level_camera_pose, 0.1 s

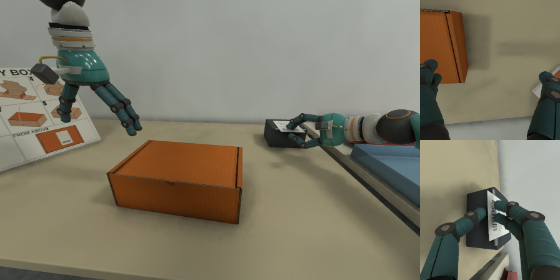R 271 197 514, -54 33 77, 4 -91 42, 12, tips 0 -15 146, 12 14 147, -12 13 147. L -244 119 355, -6 99 12, -98 -8 18, 126, tips 0 85 139, 12 -84 141, -12 -84 140. Base. Head 0 24. Camera 273, 0 41 91, 100 0 0
R568549378446533577504409542012t500500500i500500500m500500500 L439530339494599512402492518126t500500500i500500500m500500500 B500500500 E500500

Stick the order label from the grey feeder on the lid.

R568549378446533577504409542003t500505500i500495500m500497500 Lt500499501m500501500
